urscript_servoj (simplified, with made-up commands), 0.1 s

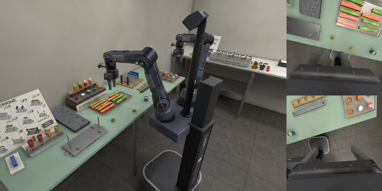R joints 7 5 -12 88 -18 81 -16, 387 -406 315, 0 0 -100, 0 -100 0, 110. L joints 52 4 42 96 -22 79 14, 379 368 298, 0 -1 -100, 36 -93 0, 40. Torso joints 582. Base. Camera -576 993 888, 62 -61 -50, -69 -72 3
right: servoj([0.1191, 0.0894, -0.2008, 1.5356, -0.3173, 1.4137, -0.2847])
right: rq_move(0)
left: servoj([0.9070, 0.0673, 0.7263, 1.6677, -0.3917, 1.3735, 0.2483])
left: rq_move(162)
set_torso([0.582])
set_base([0.000, 0.000, 0.0000])

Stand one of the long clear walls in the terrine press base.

left: servoj([0.9035, 0.1900, 0.6848, 1.5990, -0.4766, 1.3345, 0.3326])
